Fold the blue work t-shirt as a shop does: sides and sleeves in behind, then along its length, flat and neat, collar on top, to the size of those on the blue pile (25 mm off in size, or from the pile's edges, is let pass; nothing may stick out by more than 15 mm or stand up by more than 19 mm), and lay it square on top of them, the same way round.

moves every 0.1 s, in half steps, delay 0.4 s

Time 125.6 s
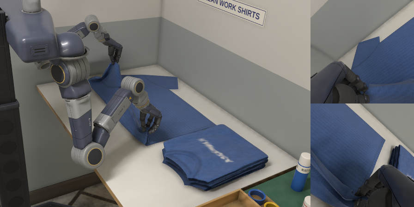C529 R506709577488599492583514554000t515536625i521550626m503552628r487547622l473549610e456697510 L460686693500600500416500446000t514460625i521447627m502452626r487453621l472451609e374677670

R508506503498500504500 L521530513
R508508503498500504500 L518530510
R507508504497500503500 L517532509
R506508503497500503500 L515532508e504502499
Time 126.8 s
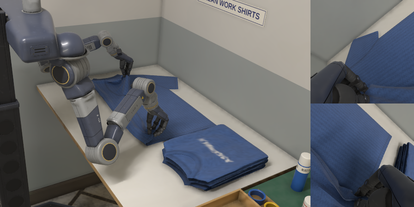C529 R511714580480597487582524553000t515536625i521550626m503552628r487547622l473549610e468693511 L474706701500600500416500446000t514460625i521447627m502452626r487453621l472451609e380680668

hold
hold
hold
hold
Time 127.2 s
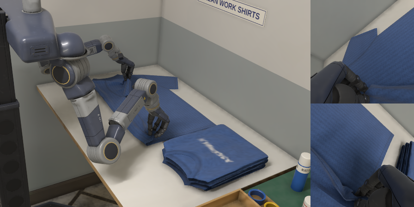C529 R512716581479597486581525552000t515536625i521550626m503552628r487547622l473549610e469693511 L476712702500600500416500446000t514460625i521447627m502452626r487453621l472451609e381681667

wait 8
R501500501 L499502499
R506500503500500503500 L499504499
R508502503 L499508499
R508502503499500501500 L500510500
R508502503497500503500 L497510500
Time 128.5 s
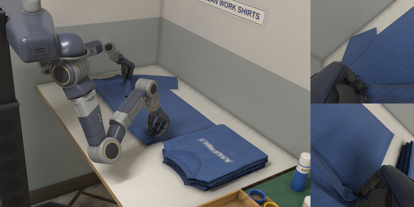C529 R512716581479597486581526552000t515536625i521550626m503552628r487547622l473549610e469693511 L476713702500600500416500446000t514460625i521447627m502452626r487453621l472451609e381682666

R508502503 L499510499
R510502502500500503500 L499510499
R510500502500500503500 L499508499
R508500503499500501500 L497508500
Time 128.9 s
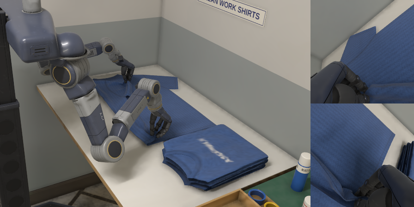C529 R514717582477596485581528552000t515536625i521550626m503552628r487547622l473549610e472692512 L476715703500600500416500446000t514460625i521447627m502452626r487453621l472451609e381682666

R506502503499500501500 L497506500
hold
L499500499
hold
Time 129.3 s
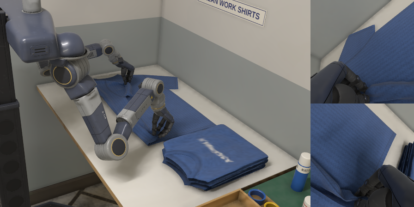C529 R517717583475595484580530552000t515536625i521550626m503552627r487547622l473549610e475690513 L476717703500600500416500446000t514460625i521447627m502452626r487453621l472451609e381683665

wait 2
Rt505539481i497479490m502487493r500502500l499502500 Lt505463480i498522490m503509495r500498501l499498500
Rt502518492i499496497m501501497r499511501l498511501 Lt503483492i499505497m502496499r499490501l498491501
Rt501493498i500515500m500514498r499524502l498524501 Lt501510499i500488499m501482500r500482501l499479501
Rt500484499i499520500m500516499r499525501l501520500 Lt500520500i500483500m501482500r500481500l500477500
Rt500480500i499520499m500515498r501516499l501512499 Lt500523500i500481499m501485499l502484499
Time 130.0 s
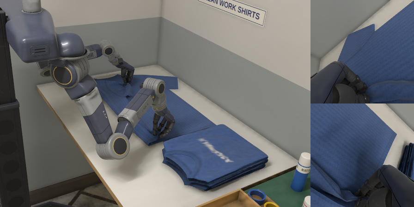C529 R517717583474595483580531552000t515536625i521550626m503552627r487547622l473549610e476690513 L475718703500600500416500446000t514460625i521447627m502452626r487453621l472451609e381683664

Rt500487501m500510500r501505498l502506498 Lt500515500i500488499m501489499r500491499l501492499
Rt500496501i500505500 Lt500504500i500496499m500494500r500494499l501497499
Ri501501500
Rt500501500 Li500501500
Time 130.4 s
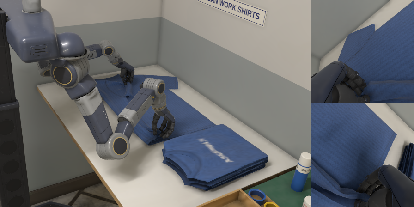C529 R517717583474595483580531552014t515533623i521561626m504563626r486568624l471569611e476690513 L475718703500600500416500446013t515466624i521438626m504438626r487437622l471433611e381683664

Ri500499500 Lt500499500
hold
hold
hold
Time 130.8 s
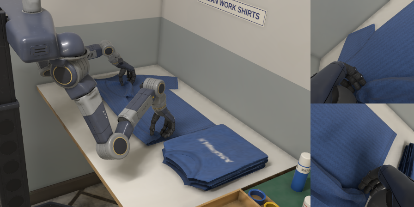C529 R517717583474595483580531552038t515520625i521573625m504573626r487573622l473574609e476690513 L475718703500600500416500446038t515480624i521427625m504427625r487428621l472425609e381683664

R500498500501500499500 L500498500
R503496500502500496500 L503498500
R503496500503500494500 L504498502
R501496501504500493500 L506496503
R503496503504500493500 L506496503
R504496502504500493500 L504498502
R503496500503500494500 L504498502
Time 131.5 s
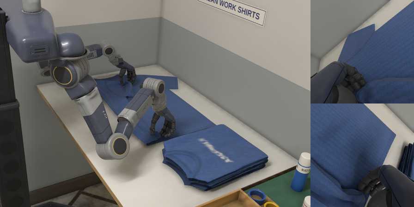C529 R518717584476596484580529552037t515521624i521573625m504573626r487573622l473575609e476690513 L476718703500600500416500446037t515479624i521427625m504427625r487427621l472425609e381683665

R503496500503500494500 L506496503
R504494502504500493500 L506496503
R503496500506500495500 L504498502
R500498500504500496500 L503498500
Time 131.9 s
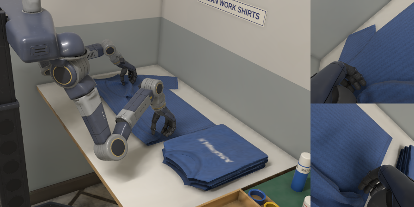C529 R519717584480597487582524553037t515521624i521572625m504573626r487573622l473575609e474691513 L477718704500600500416500446037t515479624i521427625m504427625r487427621l472425609e382682666

R501494501502500496500 L501492501
R506488503502500496500e510494496 L501484501e502488511
R507482504504500493500e511492495 L501478501
R507478502506500492500e507496496 L501472501
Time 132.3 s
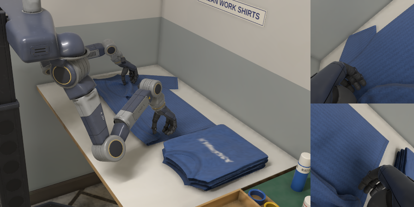C529 R520716585484598490582519553037t515521624i521572625m504573626r487573622l473575609e472692512 L479717705500600500416500446037t515479624i521427625m504427625r487427621l472425609e383682667

R508474500506500492500e504498499 L504468502
R509472497504500493500 L504466504
R507472496504500493500 L503466506
R507472493504500493500 L503464509
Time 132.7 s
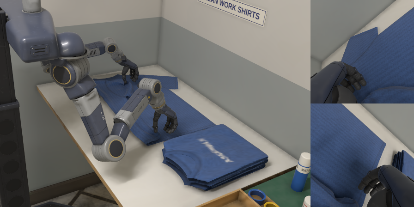C529 R521714586488599492583514554037t515521624i521572625m504573626r487573622l473575609e473691512 L479715705500600500416500446037t515479624i521427625m504427625r487427621l472425609e384680668

R509472489503500494500 L501464510
R510472488503500494500 L500466514
R512474486 L498468516
R510476485503500497500 L497470517
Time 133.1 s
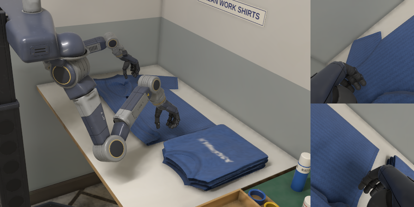C529 R523708586494600496584508554037t515521624i521572625m504573626r487573622l473575609e474691511 L480708706500600500416500446037t515479624i521427625m504427625r487427621l472425609e385677671

R510478485504500496500 L497474514
R509482486 L497478511
R506488489500500497500 L497484508
hold
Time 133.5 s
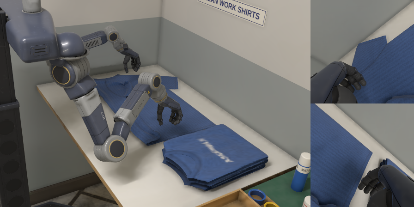C529 R526702584497600498584503554037t515521624i521572625m504573626r487573622l473575609e475690510 L480700709500600500416500446037t515479624i521427625m504427625r487427621l472425609e387673674

hold
hold
R487500498 L493498493500504500500
R477500499500500503500 L488500487500508503500
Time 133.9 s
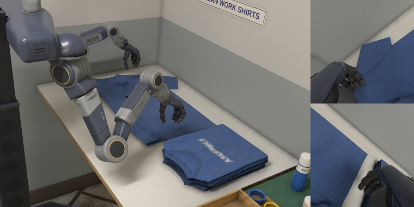C529 R528698581500600500584500554037t515521624i521572625m504573626r487573622l473575609e475689509 L480696712500600500416500446037t515479624i521427625m504427625r487427621l472425609e387671676

R472500499498500504500 L485500484498508504500
R472500499498500504500 L485500481498510504500e490496504
R469502499496500504500 L484502480498512504500
R469504499496500504500e500500500 L484502480498512504500
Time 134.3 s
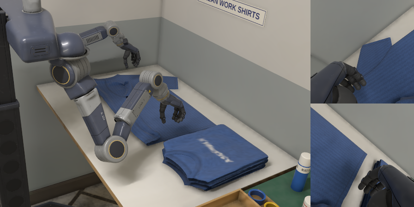C529 R528699581500600500584500554037t515521624i521572625m504573626r487573622l473575609e475689509 L480696712500600500415500447037t515479624i521427625m504427625r487427621l472425609e387671676

R467504500497500506500 L484504480498512504500
R469504499497500506500 L485504478498512504500
R469508499497500506500 L486506480497514506500
R472510499497500506500 L485508481497514506500
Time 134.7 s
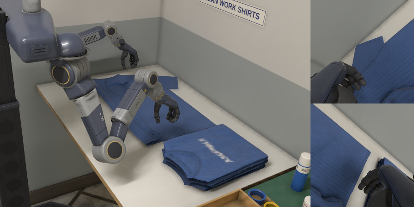C529 R521699581497600498584504554037t515521624i521572625m504573626r487573622l473575609e473690509 L476696708497600499412497453037t515479624i521427625m504427625r487427621l472425609e384671676

R475510499496500507500 L486510483498514507500
R477510499496500507500 L488512481498516507500
R480512499496500507500 L491514484497516506500
R483514499497500506500 L492516486497516506500
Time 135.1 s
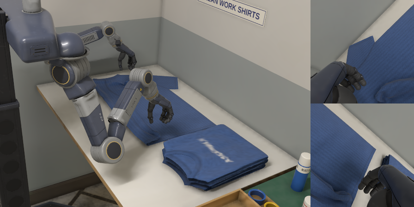C529 R515700581493600495584508554037t515521624i521572625m504573626r487573622l473575609e472691510 L473698704493600498408493462037t515479624i521427625m504427625r487427621l472425609e383672676

R489518500497500506500 L495516489498516507500
R492520500 L498516489500516506500
R494526500 L499520490498512504500
R496532498500500500500 L499526493497510503500
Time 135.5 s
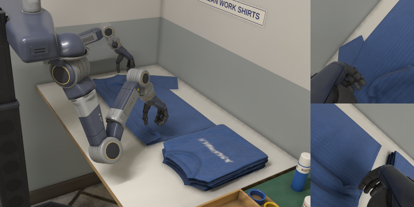C529 R510703581488599492583514554037t515521624i521572625m504573626r487573622l473575609e470692511 L471701701488599498404488473037t515479624i521427625m504427625r487427621l472425609e382672675

R499532501 L500532494
R506526503e493500498 L503538497
R513522507 L511536500
R518520508 L521530502
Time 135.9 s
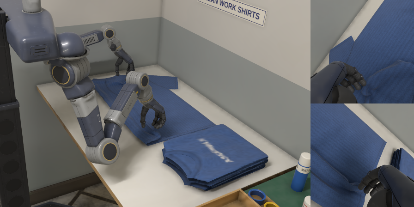C529 R508707582486599491583517553037t515521624i521572625m504573626r487573622l473575609e467694511 L470705699484599498403484484037t515479624i521427625m504427625r487427621l472425609e382673675

R518518510 L525526504
R518516510 L527520505e524490508
R518512510 L528512504
R518506510 L528508504
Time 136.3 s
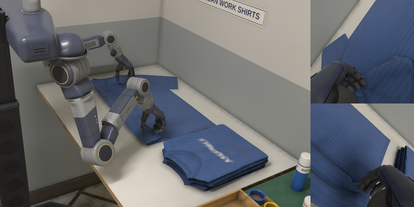C529 R509714583485598490583517553037t515521624i521572625m504573626r487573622l473575609e464695511 L471713698483599497402483487037t515479624i521427625m504427625r487427621l472425609e383675673

R517504509 L525504504
R515504508 L525502504
R514502509 L523500504
R511500509 L518498502
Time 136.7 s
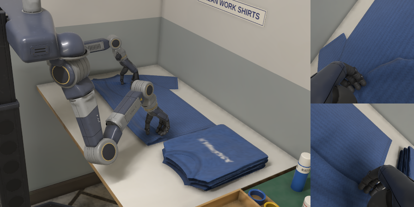C529 R513717585485598490583517553037t515521624i521572625m504573626r487573622l473575609e467694512 L477717700483598497402483487036t515479624i521427625m504427625r487427621l472425609e388673674

R506498503 L511498500i500500501
hold
hold
hold
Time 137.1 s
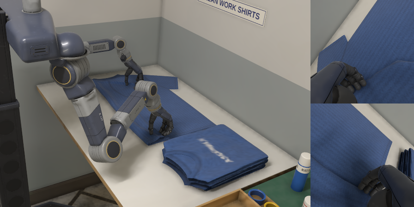C529 R517718588486598490583517553037t515521624i521572625m504573626r487573622l473575609e471692513 L483718701483598497402483487036t515479624i521428625m504427625r487427621l472425609e394671675

hold
hold
R500488500 L499486499
R500476500 L500472500
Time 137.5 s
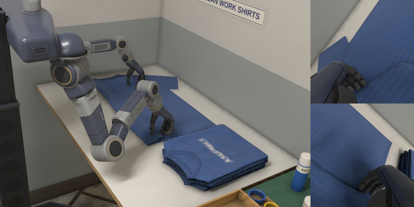C529 R518718588486599491583517553037t515521624i521572625m504573626r487573622l473575609e472692513 L485718701483599497402483487036t515479624i521428626m504427625r487427621l472425609e395671675

R501468499 L501464501
R503466497 L501462501500498500500
R507464499503500497500 L503460506502492496500
R511464498504500493500 L504460513503488492500
